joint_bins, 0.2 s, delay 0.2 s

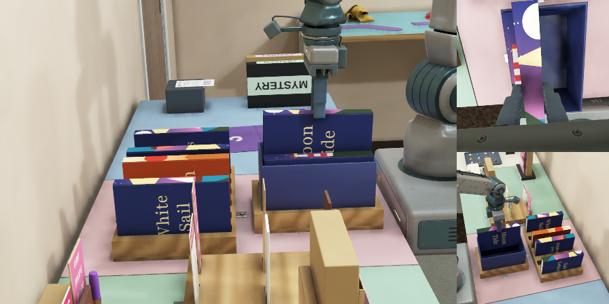R joints -25 -12 1 132 -1 57 26, 331 127 1020, 4 0 -100, 2 -100 0, 26. Torso joints 459. Camera 459 1358 1379, 3 -94 -33, -100 -2 -4

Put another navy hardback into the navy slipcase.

128 137 128 134 129 115 127 1 128
